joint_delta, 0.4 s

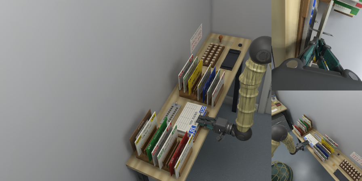R joints 132 1 12 134 9 90 80, 727 -140 55, 100 -1 -6, 6 0 100, 4. Torso joints 457. Base. Camera 367 791 1317, 46 -55 -70, -85 -49 -17

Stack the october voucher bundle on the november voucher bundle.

R487497498496499504502496 B500500500
